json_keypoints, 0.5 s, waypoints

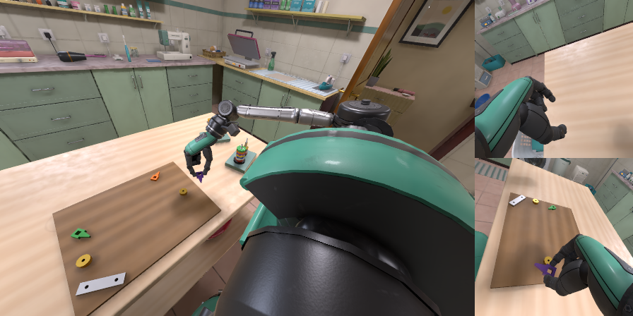R 359 -365 907, -16 14 -98, 67 75 0, 9, tips 16 29 124, 15 62 126, 6 44 67, -10 42 59, -22 41 54. L 550 303 1001, 0 -26 -97, -100 0 0, 31, tips 15 -15 124, 15 -79 125, 6 -44 74, -10 -40 66, -21 -39 60. Base. Head -61 36. Camera 103 -77 1294, 31 -71 -63, -87 -49 12
{"right": {"points": [377.6, -382.2, 1024.6, 349.2, -375.8, 907.3, 368.4, -354.4, 907.4], "thumb": [15.7, 29.3, 124.5], "index": [15.2, 61.9, 126.2], "middle": [6.5, 44.2, 67.0], "ring": [-10.0, 41.7, 59.5], "little": [-21.5, 40.6, 54.1]}, "left": {"points": [549.5, 333.5, 1117.0, 524.3, 302.6, 1001.1, 575.2, 302.7, 1001.1], "thumb": [14.7, -15.2, 124.1], "index": [15.3, -78.5, 125.0], "middle": [6.3, -43.5, 74.3], "ring": [-9.6, -40.4, 65.5], "little": [-21.2, -39.3, 59.5]}, "base": [0.0, 0.0, 0.000], "head": [-1.063, 0.623]}

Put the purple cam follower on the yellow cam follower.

{"right": {"points": [351.6, -528.9, 1059.7, 331.1, -510.3, 942.6, 349.1, -501.5, 942.5], "thumb": [16.4, 37.1, 122.7], "index": [16.2, 54.5, 124.3], "middle": [6.5, 44.2, 65.3], "ring": [-9.9, 41.9, 58.3], "little": [-21.4, 40.6, 52.9]}, "left": {"points": [549.4, 333.6, 1116.5, 524.0, 302.7, 1000.5, 575.2, 302.8, 1000.6], "middle": [6.3, -43.5, 74.4], "ring": [-9.6, -40.5, 65.6], "little": [-21.2, -39.5, 59.3]}, "base": [0.0, -0.2, 0.000], "head": [-1.060, 0.623]}
